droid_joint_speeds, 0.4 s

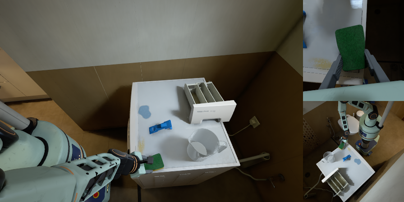R joints 39 51 31 132 13 -25 131, 515 -52 30, 50 10 -86, 19 -98 0, 49. Torso joints 223. Camera 524 -199 733, 4 59 -81, 99 -10 -2

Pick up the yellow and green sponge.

[-0.42, -0.16, 0.08, 0.12, 0.34, -0.10, 0.02, 0.41, 0.000]
